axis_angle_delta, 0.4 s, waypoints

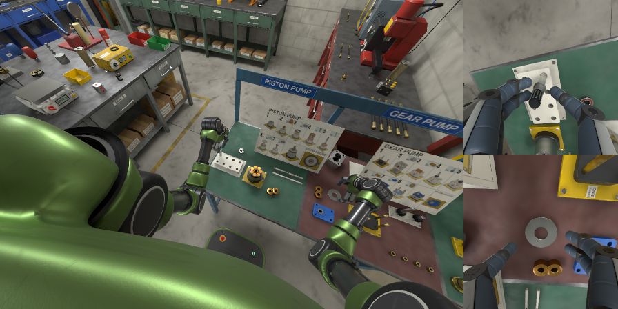R 584 -407 881, 0 0 -100, -99 -16 0, 76, tips 0 -47 145, 12 47 147, -12 46 147. L 561 302 924, -14 5 -99, 93 -33 -15, 28, tips 0 23 146, 12 -22 146, -12 -22 147. Base. Camera 98 27 1700, 49 21 -85, 39 -92 0

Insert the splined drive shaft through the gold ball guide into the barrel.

right position: 0.0 0.0 0.0; gripper: 7.6; thumb: 0.0 0.0 0.0; index: 0.0 0.0 0.0; middle: 0.0 0.0 0.0
left position: 0.0 -0.1 0.0; gripper: 1.8; thumb: 0.0 -0.5 0.0; index: 0.0 0.5 0.0; middle: 0.0 0.5 0.0
